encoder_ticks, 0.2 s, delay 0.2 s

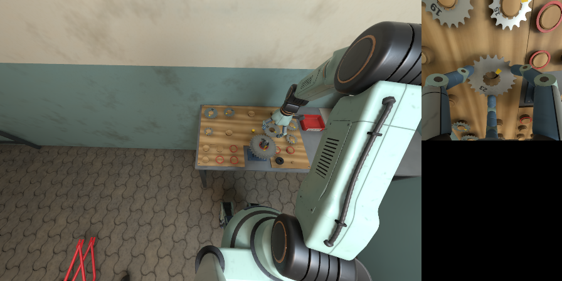R joints 14 36 103 4 33 -162, 469 -118 845, 0 1 -100, -82 57 0, 76, tips 0 -45 147, 41 23 147, -40 23 147. Torso joints 278. Base. Camera 37 212 1508, 46 2 -89, 4 -100 0
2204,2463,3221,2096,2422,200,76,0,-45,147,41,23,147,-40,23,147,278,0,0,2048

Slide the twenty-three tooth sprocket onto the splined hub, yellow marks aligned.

2198,2345,3264,2085,2495,384,61,0,-38,146,31,17,145,-31,18,146,278,0,0,2048
